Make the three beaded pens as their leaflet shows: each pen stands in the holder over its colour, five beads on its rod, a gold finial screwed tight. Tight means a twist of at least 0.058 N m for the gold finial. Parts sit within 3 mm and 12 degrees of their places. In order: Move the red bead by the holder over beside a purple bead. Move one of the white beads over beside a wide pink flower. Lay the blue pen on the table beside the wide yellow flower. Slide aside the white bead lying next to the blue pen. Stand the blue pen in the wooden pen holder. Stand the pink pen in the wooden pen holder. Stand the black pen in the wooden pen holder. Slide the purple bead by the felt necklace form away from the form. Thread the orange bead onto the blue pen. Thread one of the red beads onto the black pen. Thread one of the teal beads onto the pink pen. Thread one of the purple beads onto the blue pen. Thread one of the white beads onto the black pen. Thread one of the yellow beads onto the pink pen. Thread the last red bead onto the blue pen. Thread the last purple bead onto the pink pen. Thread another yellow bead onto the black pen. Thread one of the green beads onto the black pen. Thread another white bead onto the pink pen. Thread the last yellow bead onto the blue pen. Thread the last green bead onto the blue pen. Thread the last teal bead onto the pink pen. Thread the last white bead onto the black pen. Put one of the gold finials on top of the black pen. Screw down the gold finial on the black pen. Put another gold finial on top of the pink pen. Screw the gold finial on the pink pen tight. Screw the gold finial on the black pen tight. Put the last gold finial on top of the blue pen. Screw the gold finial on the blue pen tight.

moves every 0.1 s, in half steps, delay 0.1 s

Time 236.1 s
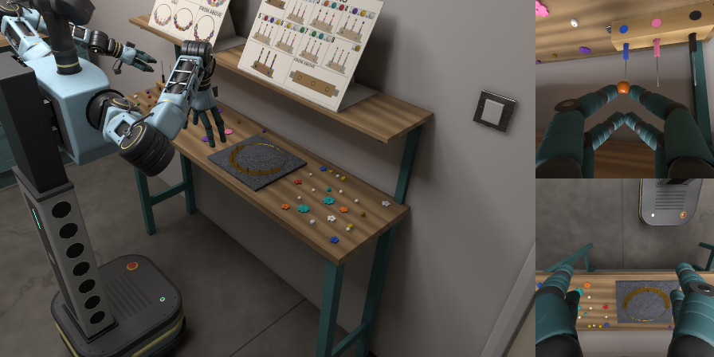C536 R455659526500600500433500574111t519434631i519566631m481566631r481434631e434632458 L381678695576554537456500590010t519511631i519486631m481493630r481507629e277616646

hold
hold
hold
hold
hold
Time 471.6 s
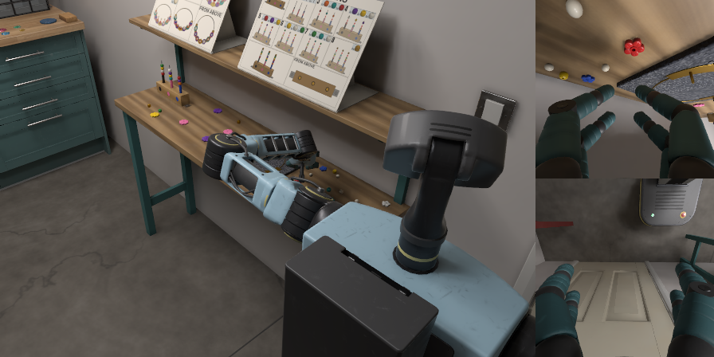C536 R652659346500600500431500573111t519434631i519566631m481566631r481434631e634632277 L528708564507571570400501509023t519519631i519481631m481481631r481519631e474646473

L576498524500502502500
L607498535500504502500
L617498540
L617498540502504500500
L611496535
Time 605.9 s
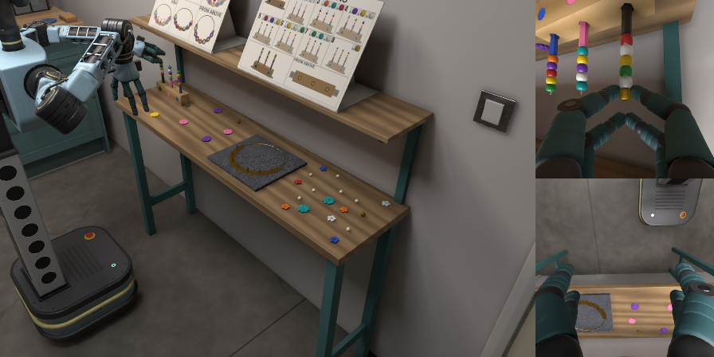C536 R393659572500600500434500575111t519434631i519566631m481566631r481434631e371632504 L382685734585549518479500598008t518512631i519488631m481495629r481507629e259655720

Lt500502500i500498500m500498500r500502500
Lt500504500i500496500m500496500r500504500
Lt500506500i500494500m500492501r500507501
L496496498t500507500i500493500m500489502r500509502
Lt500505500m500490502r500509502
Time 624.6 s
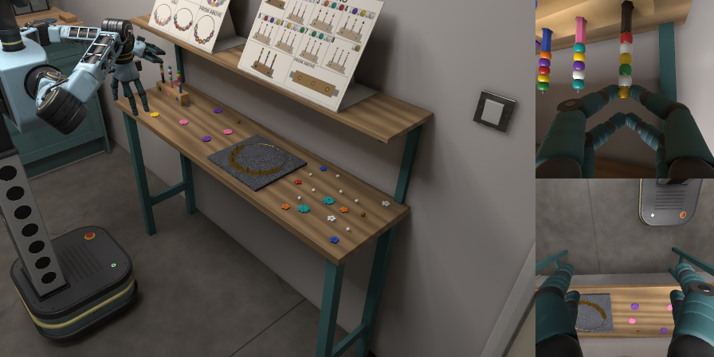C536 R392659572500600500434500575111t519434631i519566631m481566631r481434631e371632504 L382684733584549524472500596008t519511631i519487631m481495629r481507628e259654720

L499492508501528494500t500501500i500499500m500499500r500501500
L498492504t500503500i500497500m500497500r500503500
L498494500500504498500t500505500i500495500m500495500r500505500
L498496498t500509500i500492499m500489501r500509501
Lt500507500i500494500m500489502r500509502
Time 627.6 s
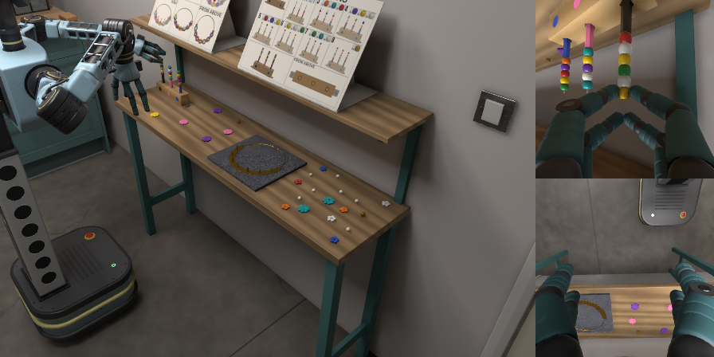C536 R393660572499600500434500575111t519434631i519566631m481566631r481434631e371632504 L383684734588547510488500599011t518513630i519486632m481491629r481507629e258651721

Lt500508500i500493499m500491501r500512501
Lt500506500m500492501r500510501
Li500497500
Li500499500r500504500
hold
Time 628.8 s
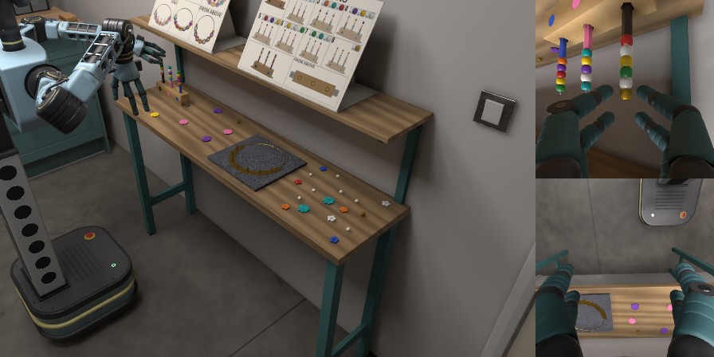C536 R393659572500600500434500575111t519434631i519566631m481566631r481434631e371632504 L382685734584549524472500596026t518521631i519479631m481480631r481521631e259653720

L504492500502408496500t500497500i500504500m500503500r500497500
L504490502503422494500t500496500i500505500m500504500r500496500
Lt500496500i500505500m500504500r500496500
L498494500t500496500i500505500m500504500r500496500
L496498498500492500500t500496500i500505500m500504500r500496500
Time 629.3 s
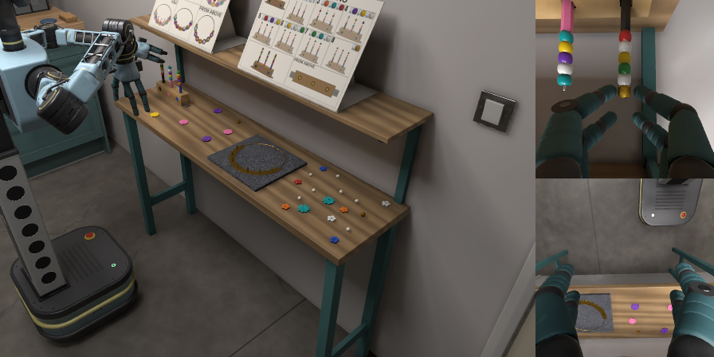C536 R393660572499600500434500575111t519434631i519566631m481566631r481434631e371632504 L382684735567547558435500576018t518517631i519484631m481483631r481517631e270658719

L496500500500496500500t500496500i500505500m500504500r500496500
L498500500t500496500i500505500m500504500r500496500
Lt500501500i500501500m500504500r500496500
Lt500498499i500505498m500503499r500497499
Lt500494498i500510496m500507497r500493497
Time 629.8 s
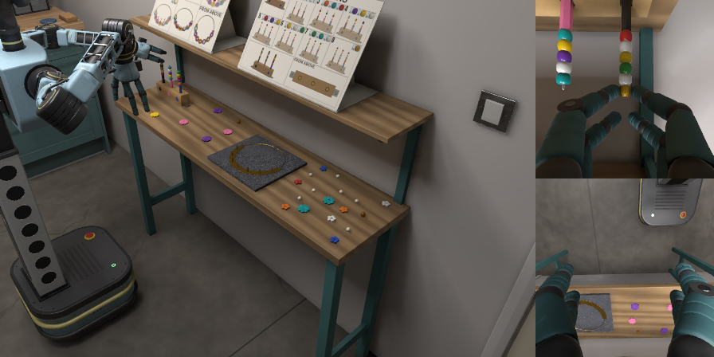C536 R393659572500600500434500575111t519434631i519566631m481566631r481434631e371632504 L382684734565547559433500574011t518514631i519487631m481489631r481511631e272658719

L498498500500502500500t500491496i500513494m500510495r500490495
L496500500500528500500e463486506
L494502499500562502500t500491496i500513494r500493497
L492500501500582500500
L492500503498584500500t500492498i500513495
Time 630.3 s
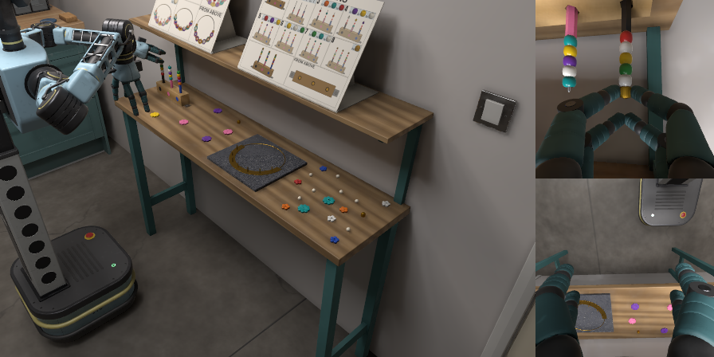C536 R393660572499600500434499575111t519434631i519566631m481566631r481434631e371632504 L383684734575548546448499586008t518513630i519489631m481494628r481506628e267657720

L495498506498578498500i500512495m500505498r500495498
L499494506498558496500t500497499i500505498m500502499r500498499
L501490506t500500499i500499500m500499500r500501500
Lt500503499i500497500m500497500r500503500
Lt500504500i500496500m500496500r500504500
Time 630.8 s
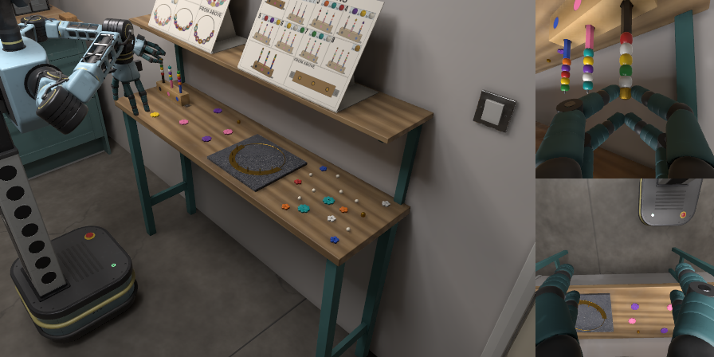C536 R393659572499600500434500575111t519434631i519566631m481566631r481434631e371632504 L383684734587548510489500599011t518514630i519487631m481493628r481507629e259651721

Lt500507500i500492499m500491501r500509501
Lt500505501i500493500m500490502r500510502
Lm500491502r500509502
hold
Lr500504501
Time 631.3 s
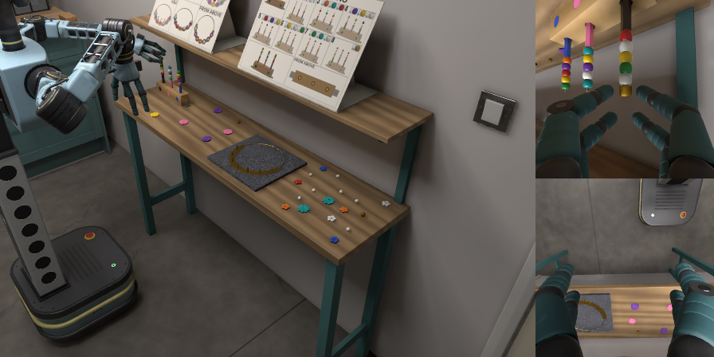C536 R393659572500600500434500575111t519434631i519566631m481566631r481434631e371632504 L383684734588548509489500599025t518521631i519479631m481481630r481519630e258651721

Lm500498501
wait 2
L496502498500478500500
L494502495500456500500
L494500495502436498500
L500494500502420496500
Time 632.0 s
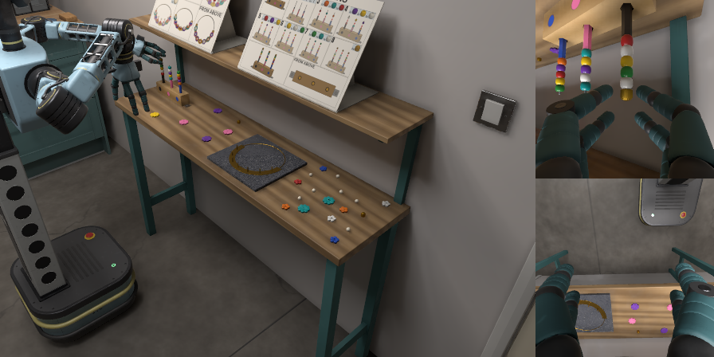C536 R393659572500600500434500575111t519434631i519566631m481566631r481434631e371632504 L382685734585549521476500597026t518520631i519479631m481479631r481521631e259652720

L504490502503408494500t501496500i500504500m500505500r500496500e585532493
L504490502503424494500t501495500r500495500
Lt500495500i500505500m500505500
Lt500495500i500505500m500505500r500495500
Lt500495500i500505500m500505500r500495500
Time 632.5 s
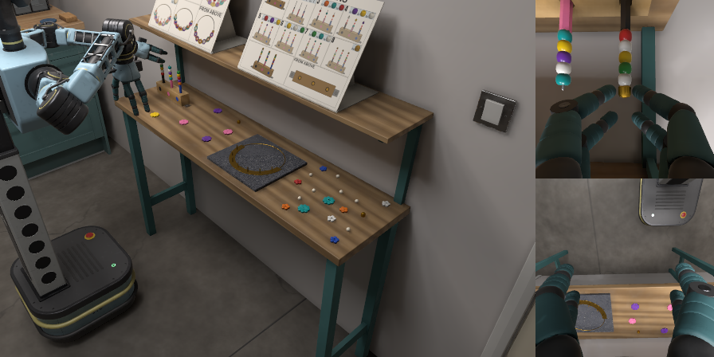C536 R393660572499600500434500575111t519434631i519566631m481566631r481434631e371632504 L382684735567547558434500575015t519515631i519484631m481485631r481516631e271657719

Lt500495500i500505500m500505500r500495500
L498500500500498500500t500499500i500501500m500501500r500499500
Lt500497498i500506497m500505497r500496498
Lt500494497i500511495m500509496r500492496
Lt500492496i500513494m500511495r500489495
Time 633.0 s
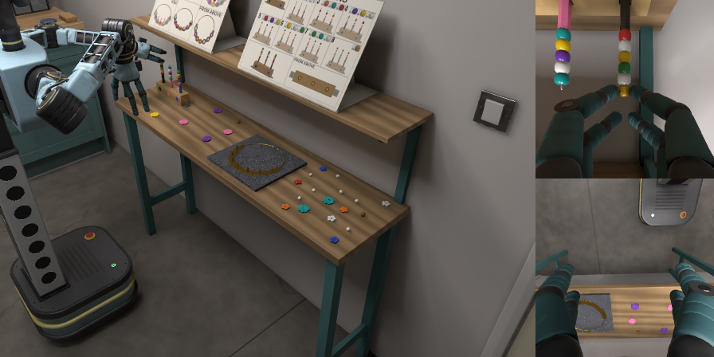C536 R393659572500600500434500575111t519434631i519566631m481566631r481434631e371632504 L382684735566546559433500574011t519512631i519486631m481490630r481511630e271658719

L498498500500504500500i500512495
L496500500500532500500t500492497
L494500499500564502500
L492500499498582500500
L494500501498580498500e435460505
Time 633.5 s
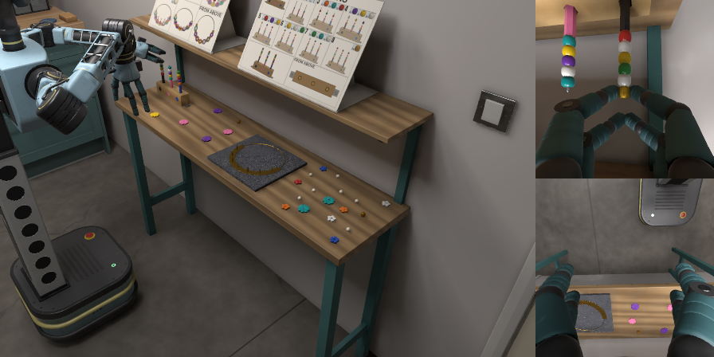C536 R393659572499600500434499575111t519434631i519566631m481566631r481434631e371632504 L382684734578548540455499589009t518511630i519487630m481494628r481507628e263656720

L498498504498574498500i500511496
L499494506500556496500t500497499i500505498m500503499r500497499e482466502
L499490506t500501500i500499500m500499500r500501500
L500492504500514496500t500503500i500498500m500497500r500502500
Lt500504500i500496500m500496500r500504500
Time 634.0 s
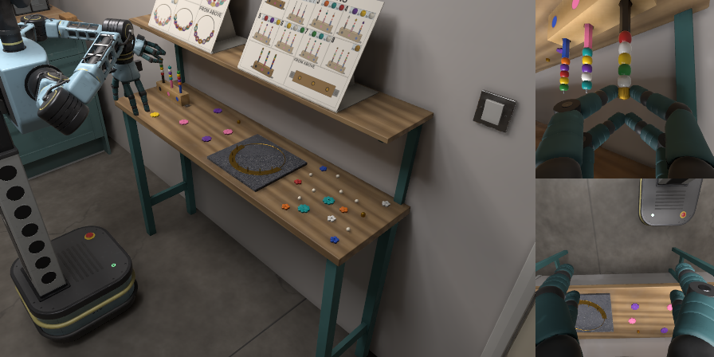C536 R393659572499600500434500575111t519434631i519566631m481566631r481434631e371633504 L383684734588547510489500599012t518513630i519485630m481493629r481508629e258650721

Lt500507500i500493500m500490501r500509501
Lm500490502r500510502
Li500497501m500491502r500509502
Lm500494501
Lt500501501m500496501
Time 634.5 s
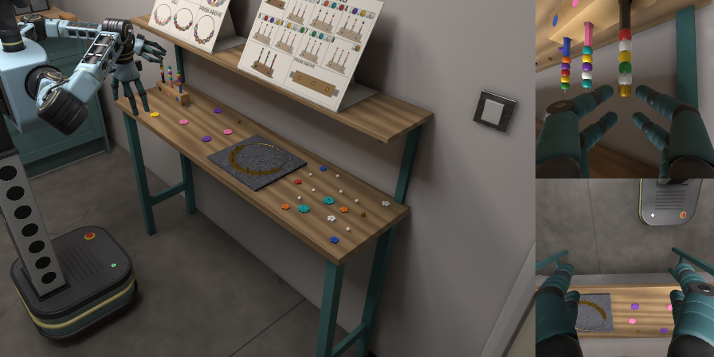C536 R393659572500600500434500575111t519434631i519566631m481566631r481434631e371633504 L383684734588547509490500599025t518520630i519479631m481483630r481518630e258650721

Lr500502501
hold
Lr500501500
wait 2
L494500495500480500500
L492502495500458502500
L490500495500440500500
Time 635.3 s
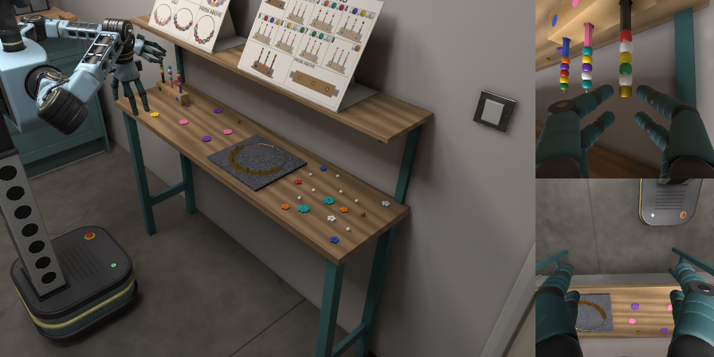C536 R393659572500600500434500575111t519434631i519566631m481566631r481434631e371633504 L382684734587547513485500599025t518521631i519480631m481480631r481521631e258650721

L496494498500424498500
L502492502500410496500t500497500i500503500m500503500r500498500
L504490500501420494500t500494500i500506500m500505500r500496500e583522492
Lm500505500r500496500e557510494
L500494498502474496500t500494500i500506500m500505500r500496500
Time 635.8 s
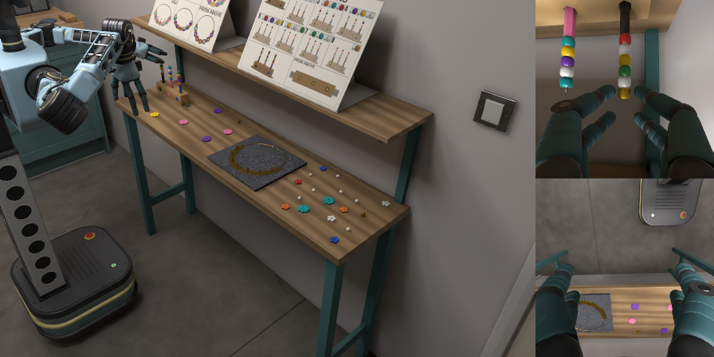C536 R393660572499600500434500575111t519434631i519566631m481566631r481434631e371632504 L382684735568547556436501577016t518516631i519484631m481483631r481518631e269656720

Lt500494500i500506500m500505500r500496500
L496498500m500505500r500496500
L498498500500500500500t500499499i500501499m500504500r500496500
L496500502500526502500t500500499r500496500
L494502499500560502500t500495498i500507497m500503498r500498499
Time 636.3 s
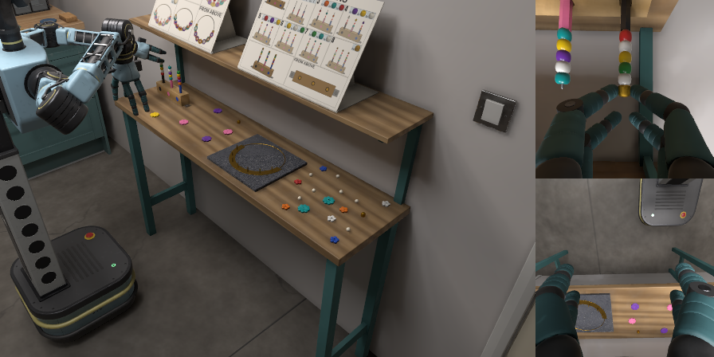C536 R393659572500600500434500575111t519434631i519566631m481566631r481434631e371632504 L382684735566547559433501575012t518513632i519486632m481489631r481513631e271657719

L494500501500580502500t500491497i500512496m500507497r500494497
L494498501500582498500t500488496i500516494m500511495r500490495
L498496502498576498500i500516494
L500494504498560496500t500495498i500509497m500503499r500497499
L501492506t500501500i500501500m500498501r500502501
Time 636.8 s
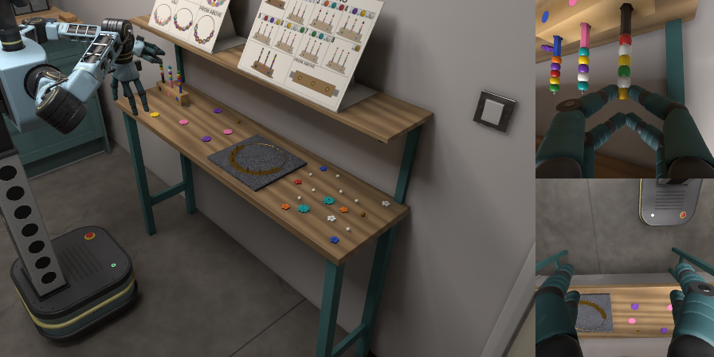C536 R393659572500600500434500575111t519434631i519566631m481566631r481434631e371632504 L382684734586549515482500598008t518510631i519486632m481495629r481507628e259651721

L499492506500516496500t500503500i500498499m500495501r500505501
Lt500505500i500496499m500493501r500506501
L498496498500502498500t500509500i500492499m500489501r500510501
L498498498i500494500m500490501r500508501
Li500497500m500492501r500506501
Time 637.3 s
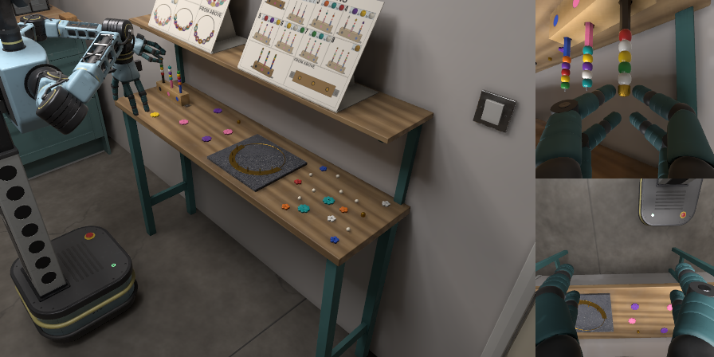C536 R393659572500600500434500575111t519434631i519566631m481566631r481434631e371632504 L382684734588547509489500599024t518519631i519480631m481485630r481517630e258650721

Lr500504501
hold
Lm500498500
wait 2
L496502496500480502500
L495502493500460502500
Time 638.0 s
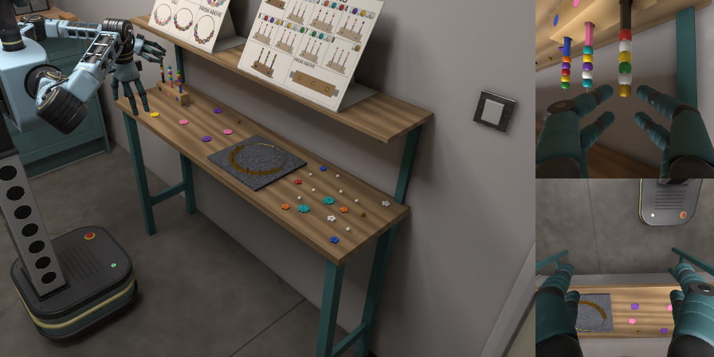C536 R393659572500600500434500575111t519434631i519566631m481566631r481434631e371632504 L382684734588547511487501599026t518521631i519479631m481479631r481520631e258650721

L495500493502442500500
L498496498502424498500e544526499
L502492500502408496500t500497500i500503500m500502500r500498500
L504490500502420496500t500495500i500505500m500504500r500495500
L502490500502448496500t500495500i500505500m500504500
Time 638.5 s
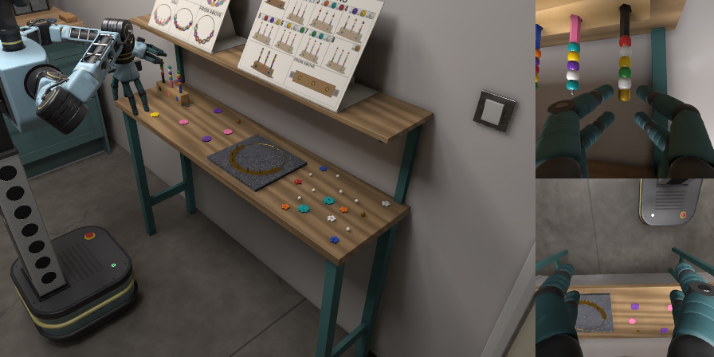C536 R393659572500600500434500575111t519434631i519566631m481566631r481434631e371632504 L382684734571548551442500581022t518519631i519481631m481481631r481519631e268655720

Lt500495500i500505500m500504500r500495500
L496498500t500495500i500505500m500504500r500495500
Lt500495500i500505500m500504500r500495500
Lt500496500i500505500m500504500r500495500
Lt500500499i500501500m500504501
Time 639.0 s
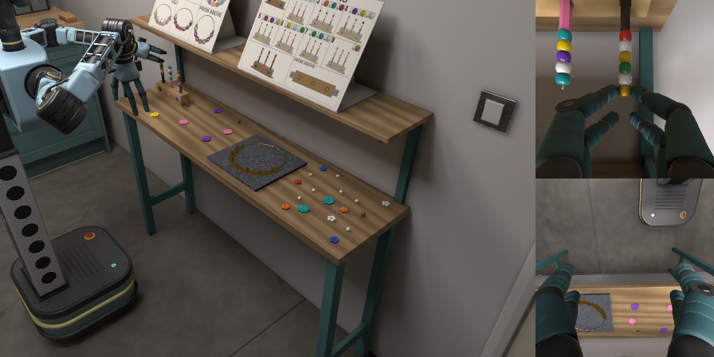C536 R393659572500600500434500575111t519434631i519566631m481566631r481434631e371632504 L382684735566547559433500575011t518513632i519486632m481486631r481512631e271656719

Lt500497499i500504498m500501499r500498499
Lt500494497i500509496m500505497r500494497
Lt500490496i500514494m500509495r500490495
Li500514494m500510496r500490495
Li500514494r500493497
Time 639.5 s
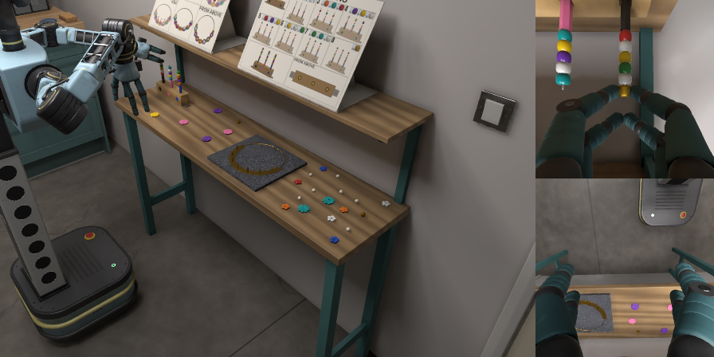C536 R393659572500600500434500575111t519434631i519566631m481566631r481434631e371632504 L382684735566547559433500575008t518512631i519487631m481492628r481505628e271656719

L496500500500526500500m500506498
L494502499498560500500
L494502501498580500500e423476506
L494500501498580498500
L498500504500574498500
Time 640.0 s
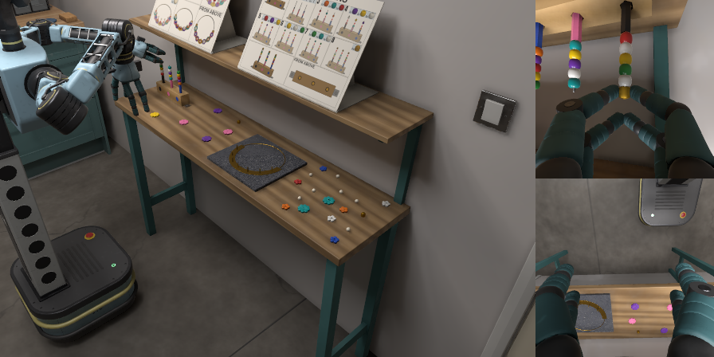C536 R392659572500600500434500575111t519434631i519566631m481566631r481434631e371632504 L382684734582549532464500593008t518512630i519488631m481493629r481505628e261653720

L499494506500560496500t500495498i500508497m500503498r500497498
L501492506500538496500t500499500i500501500m500501500r500499500
Lt500502500i500498500m500498500r500502500
Lt500504500i500496500m500496500r500504500
Lt500508500i500493500m500492501r500510501
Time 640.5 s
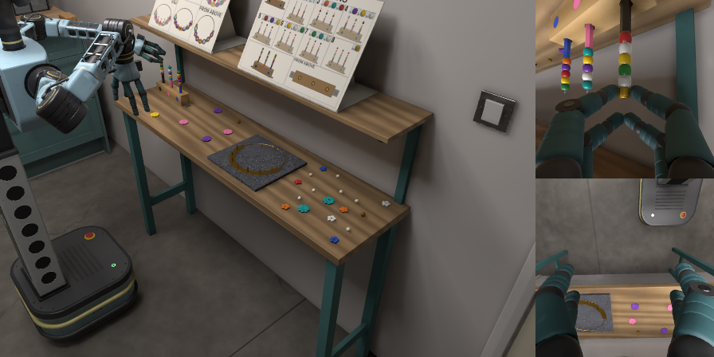C536 R393659572500600500434500575111t519434631i519566631m481566631r481434631e371632504 L383684734588547509490500599013t518514631i519485631m481491629r481507629e259649721

Lt500508500m500491501r500511501
Lt500505501i500496500m500492502r500510502
Lt500502500m500494501r500507501
Lm500496501r500504501
hold
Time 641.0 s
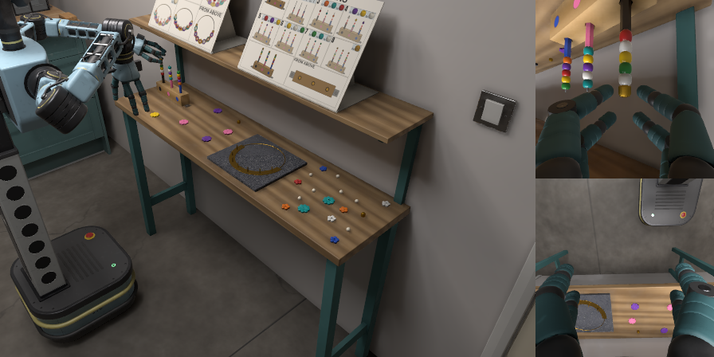C536 R393659572500600500434500575111t519434631i519566631m481566631r481434631e371632504 L383684734588547509490500599026t518521631i519479631m481481630r481519630e259649721

hold
L494500495500480500500
L493502493500460500500r500501500
L493498493500444498500
L494496497500432498500
L500494500502412496500e573534495
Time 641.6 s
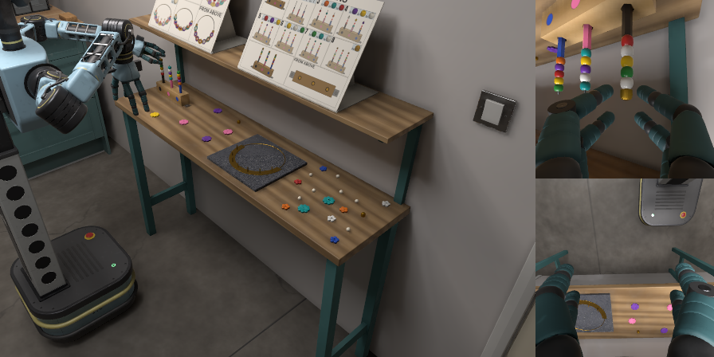C536 R393659572500600500434500575111t519434631i519566631m481566631r481434631e371632504 L382685734585548523474500597026t518521631i519479631m481480631r481520631e259651721

L506494501502400496500t500496500i500506499m500504500r500496500
L506492499502418496500
L502492498t500496500i500506500m500504500r500496500
Lt500496500i500505500m500504500r500496500
Lt500496500i500504500m500504500r500496500
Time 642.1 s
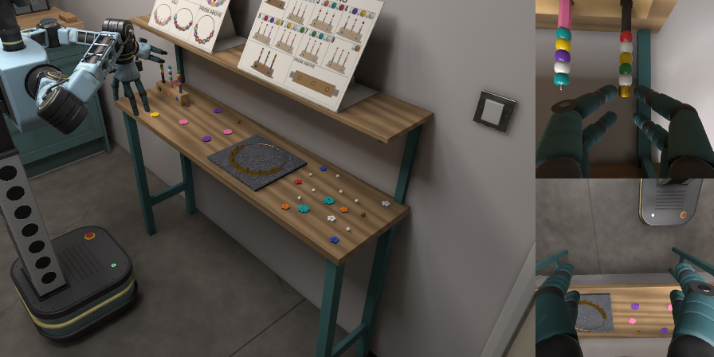C536 R393660572499600500434500575111t519434631i519566631m481566631r481434631e371632504 L382684735561547563428500569017t518517631i519484631m481483631r481517631e274657719

Lt500496500i500505500m500504500r500496500
Lt500496500m500504500r500496500
Lt500501500i500499500m500504500r500496500
Lt500497499i500505498m500503499r500497499
Lt500494497i500511495m500507496r500493496
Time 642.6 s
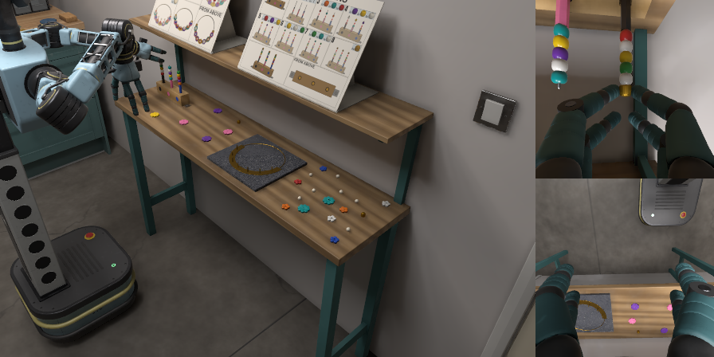C536 R393659572500600500434500575111t519434631i519566631m481566631r481434631e371632504 L382684735559547565426500567012t518515631i519487632m481489631r481511631e275657719

L496500500500504500500t500491496i500514494m500510495r500490495
L496500500500534500500
L494500499500568500500e416482512
L492502501500592500500
L490502501498600500500i500513495
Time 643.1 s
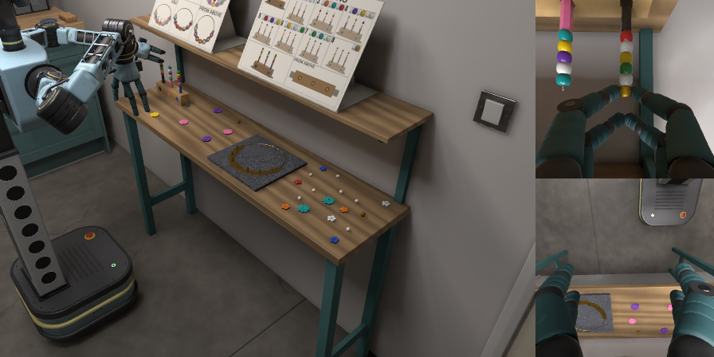C536 R393660572499600500434499575111t519434631i519566631m481566631r481434631e371632504 L382684734568547556437500578008t518513630i519488631m481494628r481506628e270656720

L492500503498592498500
L495494508498578496500
L499490510499566494500e492498499
Re504504502 L501490512501562494500e512536497
L503494506500578496500
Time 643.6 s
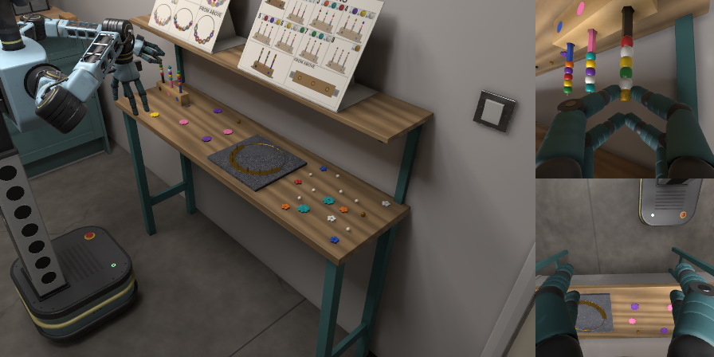C536 R393659572500600500434500575111t519434631i519566631m481566631r481434631e371632504 L382685734587549506493500600008t518513630i519489631m481494628r481506628e258649721

L504492502498586496500t500495498i500509496m500504498r500496498
L502490496497570494500t500499500i500503499m500501500r500499500
Lt500501500i500499500m500499500r500501500
Lt500503500i500497500m500497500r500503500
Lt500506500i500494500m500493500r500507500
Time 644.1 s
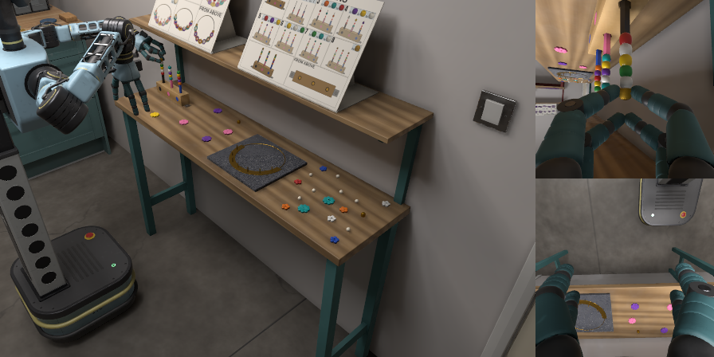C536 R393659572500600500434500575111t519434631i519566631m481566631r481434631e371632504 L383684734581547465539501592011t518514630i519487631m481493628r481507628e269658719

Lt500508500i500491499m500490501r500509501
L498500498t500504501i500494500m500490502r500509502
Lm500492502r500507502
Lr500505502
Lm500497501
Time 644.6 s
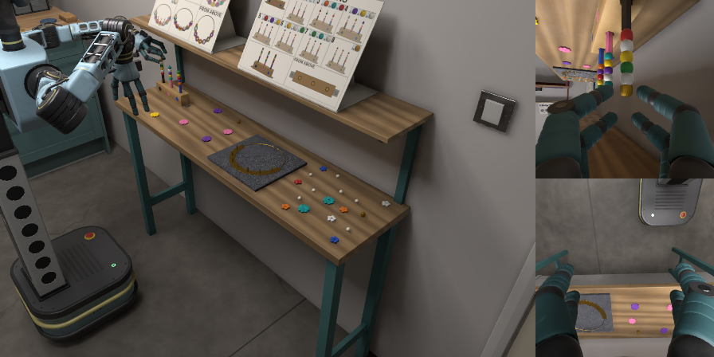C536 R393659572500600500434500575111t519434631i519566631m481566631r481434631e371632504 L383684734581547464540501591025t518521631i519480631m481482630r481517630e269659719

Lr500502501
Lt500501500
Lr500501500
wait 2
L496500502502478500500
L494502503502444500500
L492500501502424500500
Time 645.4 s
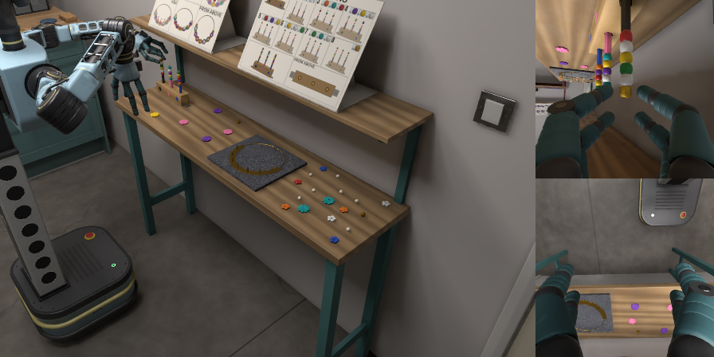C536 R393659572499600500434500575111t519434631i519566631m481566631r481434631e371632504 L383684735584548474530500595026t518521631i519479631m481480631r481521631e265657720

L490496495500426496500
L493494491500436496500
L497496488498442496500
L499498488498434498500e510508499
L503494492500418498500e536522500
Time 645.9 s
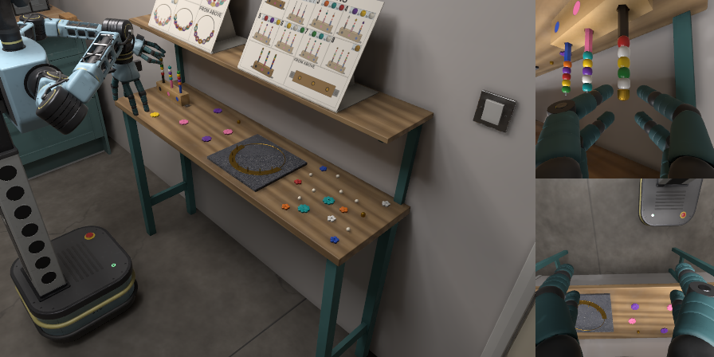C536 R393659572500600500434500575111t519434631i519566631m481566631r481434631e371632504 L382685734587548512487500599026t518521631i519479631m481479631r481521631e258649721

L504490500502402496500e571532497
L506486505505392494500t500499500i500502500m500501500r500499500e607530491
L506486505503410492500t500495500i500505500m500504500r500495500e602520488
L502490500503442494500i500505500e571512489
Lt500495500i500505500m500504500r500495500
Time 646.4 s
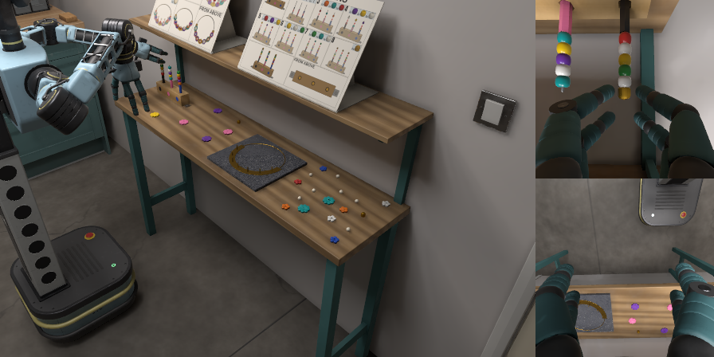C536 R393659572500600500434500575111t519434631i519566631m481566631r481434631e371632504 L383684735564547560432500573021t518519631i519482631m481481631r481518631e271654720

Lt500495500i500505500m500504500r500495500
Lt500495500i500505500m500504500r500495500
Lt500495500i500505500m500504500r500495500
Lt501500500i500501500m500504500
Lt500497499i500505498m500502499r500498499
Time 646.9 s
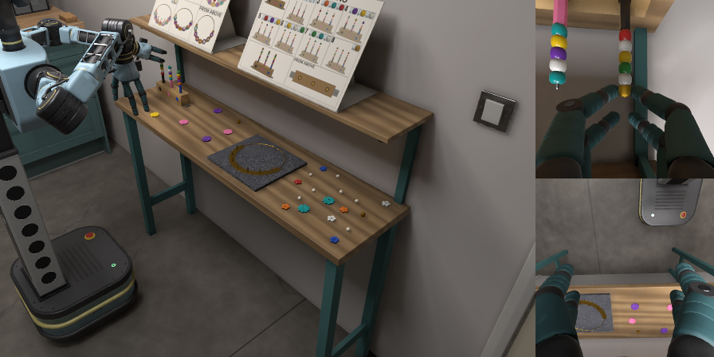C536 R393659572500600500434500575111t519434631i519566631m481566631r481434631e371632504 L382684735560546565426500567011t518513632i519486632m481487631r481511631e275655719

Lt500494497i500510496m500506497r500494497
Lt500490496i500514494m500510495r500490495
L496500500500522500500i500514494r500490495
L494500499500556500500i500515494r500493497
L492500499500584502500m500506498
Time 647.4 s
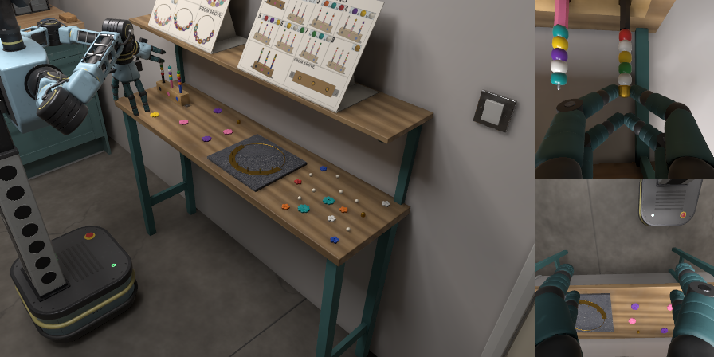C536 R393660572499600500434499575111t519434631i519566631m481566631r481434631e371632504 L382684735563547562430500572009t518512631i519487631m481493628r481505628e275655719

L490502499498598502500e405466508
Re502500500 L492500499498596498500i500514494e433452505
Re502498502 L496496504498582496500e462454500
L497490510499566494500
L499490512501556494500e502518500
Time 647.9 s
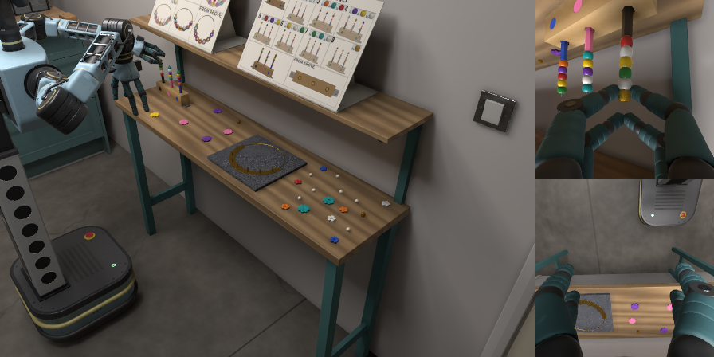C536 R393659572500600500434500575111t519434631i519566631m481566631r481434631e371632504 L382685733586549513486500599008t518512631i519488631m481493629r481505628e259648721

Re500500500 L501490510500562496500e520554498
L504492504500580498500
L504492498499582494500t500496499i500508497m500503499r500497499
L501492494497560492500t500499500i500501500m500501500r500499500
Lt500502500i500498500m500498500r500502500
